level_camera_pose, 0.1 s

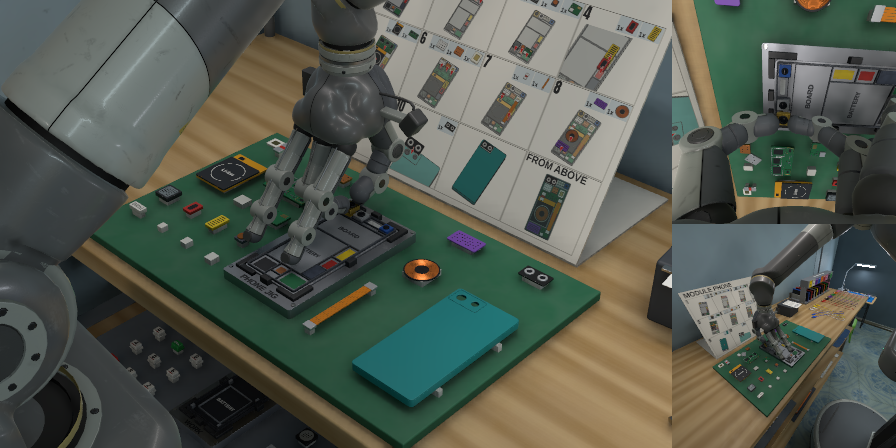R 2 653 1023, 0 100 0, -70 0 -71, 9, tips 0 -18 158, 30 119 162, 0 14 160, -30 119 162. Base. Camera 692, -1 55 83, 100 2 0
R501663506500600500430500429009t500500500i500500500m500500500r500500500 B500500500

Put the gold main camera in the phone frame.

R500664506500600500430500429006t500501499m500498499
